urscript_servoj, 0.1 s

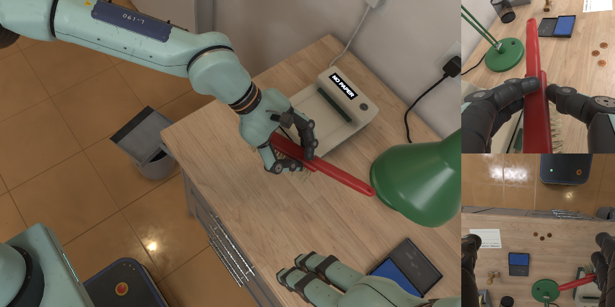R joints -30 11 -14 76 -59 123 -119, 497 -245 1284, 0 0 -100, 0 100 0, 152, tips 0 -92 177, 15 90 178, -15 90 178. L joints 24 43 54 95 -47 36 43, 709 1 1076, 39 -62 -68, -91 -35 -20, 16, tips 0 21 175, 15 -6 173, -15 -29 178. Torso joints 483. Camera 378 -131 1737, 29 30 -91, 80 -59 6
servoj([-0.5170, 0.1843, -0.2489, 1.3243, -1.0376, 2.1449, -2.0775]) # right
rq_move(0) # right
set_thumb([0.000, -0.092, 0.177]) # right
set_index([0.015, 0.090, 0.178]) # right
set_middle([-0.015, 0.090, 0.178]) # right
servoj([0.4248, 0.7436, 0.9490, 1.6554, -0.8193, 0.6321, 0.7541]) # left
rq_move(228) # left
set_thumb([0.000, 0.021, 0.175]) # left
set_index([0.015, -0.006, 0.173]) # left
set_middle([-0.015, -0.029, 0.178]) # left
set_torso([0.483])

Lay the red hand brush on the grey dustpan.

servoj([-0.5176, 0.1829, -0.2486, 1.3264, -1.0378, 2.1431, -2.0756]) # right
servoj([0.5202, 0.6746, 0.9620, 1.6842, -0.7769, 0.6321, 0.7423]) # left
rq_move(253) # left
set_thumb([0.000, 0.001, 0.166]) # left
set_index([0.015, -0.009, 0.175]) # left
set_middle([-0.015, 0.001, 0.167]) # left
